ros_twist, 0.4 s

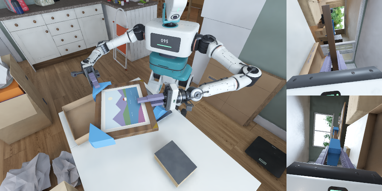R 638 -141 212, 51 86 0, -2 1 -100, 44. L 619 90 215, 65 -76 0, 0 1 100, 20. Base. Camera 975 324 675, -61 -37 -70, -49 87 -3

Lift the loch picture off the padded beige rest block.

right_twist: {linear: {x: 0.000, y: 0.000, z: 0.000}, angular: {x: 0.00, y: 0.00, z: 0.00}}
right_gripper: {position: 0.062}
left_twist: {linear: {x: 0.000, y: 0.000, z: 0.000}, angular: {x: 0.00, y: 0.00, z: 0.00}}
left_gripper: {position: 0.000}
cmd_vel: {linear: {x: 0.000, y: 0.000}, angular: {z: 0.000}}
